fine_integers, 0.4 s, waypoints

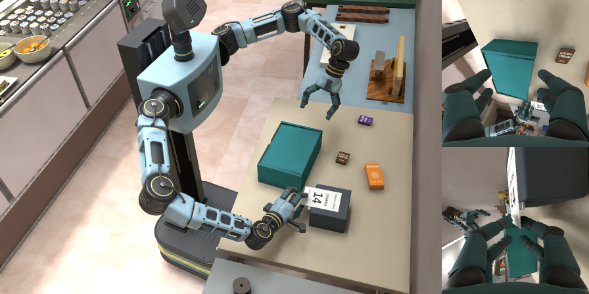R 529 -169 878, 19 96 -21, -4 -21 -98, 9, tips 19 -12 131, 19 13 131, -19 14 131, -19 -13 131. L 475 137 984, -24 -34 -91, 97 1 -26, 73, tips 19 43 131, 19 -46 131, -19 -48 131, -19 47 131. Base. Camera 800 -978 1937, -40 60 -70, 88 47 -10
52942,-16946,87771,-17764,1725,-1384,852,1858,-1198,13105,1857,1274,13103,-1857,1433,13085,-1857,-1309,13103,47545,13719,98444,20637,21908,-6534,7277,1851,4311,13073,1857,-4587,13089,-1857,-4774,13118,-1857,4702,13108,0,0,0

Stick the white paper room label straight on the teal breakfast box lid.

53105,-16405,87771,-17774,1734,-1339,0,1858,-399,13107,1857,496,13105,-1857,815,13085,-1857,-531,13105,47626,13669,98540,20638,21913,-6533,5702,1851,3531,13073,1857,-3778,13088,-1857,-4003,13117,-1857,3932,13107,33,-6,1
